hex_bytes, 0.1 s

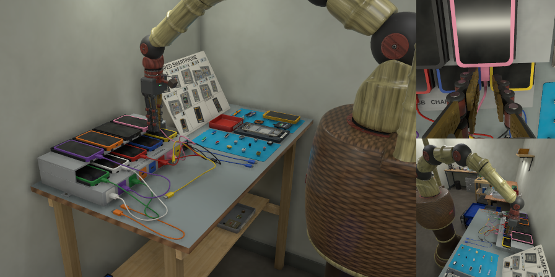R -183 547 1364, 0 100 1, 49 -1 87, 19. Base. Camera 662, 0 40 91, 100 -1 0

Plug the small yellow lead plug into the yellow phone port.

7F57FE7B8800800800DA4800800800
